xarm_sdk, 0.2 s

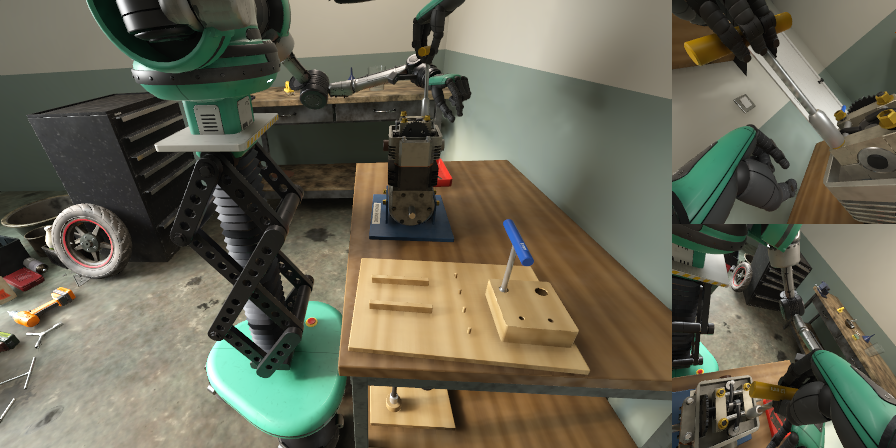R 448 129 1182, 0 0 -100, -71 70 1, 0, tips 16 41 124, 21 51 122, 4 58 122, -13 59 119, -33 115 94. L 537 157 1043, 30 -50 -81, -37 72 -59, 7, tips 15 -32 124, 15 -62 125, 6 -44 74, -10 -40 66, -22 -39 60. Base. Camera 313 -736 1242, -11 85 -51, 99 9 -6
right.set_servo_cartesian([447.6, 128.8, 1181.5, 179.7, 0.0, -134.6])
right.set_gripper_position(0)
right.move_thumb(16.5, 40.6, 124.2)
right.move_index(21.1, 50.7, 121.5)
right.move_middle(4.0, 58.4, 122.2)
right.move_ring(-12.8, 58.9, 119.1)
right.move_little(-33.5, 115.1, 94.4)
left.set_servo_cartesian([536.7, 156.7, 1043.1, -143.9, 1.7, -151.2])
left.set_gripper_position(58)
left.move_thumb(14.8, -31.6, 124.3)
left.move_index(15.2, -62.4, 125.3)
left.move_middle(6.2, -43.8, 74.0)
left.move_ring(-9.6, -40.0, 65.7)
left.move_little(-21.7, -39.1, 59.6)
base.move(0.0, 0.0, 0.0)

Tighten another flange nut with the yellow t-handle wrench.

right.set_servo_cartesian([452.7, 122.7, 1181.7, 177.3, -0.3, -140.5])
right.move_thumb(17.5, 54.2, 117.7)
right.move_index(20.3, 43.4, 117.8)
right.move_middle(5.0, 43.6, 114.3)
right.move_ring(-10.9, 43.2, 110.7)
right.move_little(-34.1, 116.1, 93.5)
left.set_servo_cartesian([536.1, 156.3, 1043.5, -143.9, 1.7, -151.2])
left.set_gripper_position(61)
left.move_thumb(14.8, -31.7, 124.5)
left.move_index(15.1, -62.2, 125.4)
left.move_middle(6.4, -43.7, 73.2)
left.move_ring(-10.1, -40.1, 65.7)
left.move_little(-21.6, -39.1, 59.7)
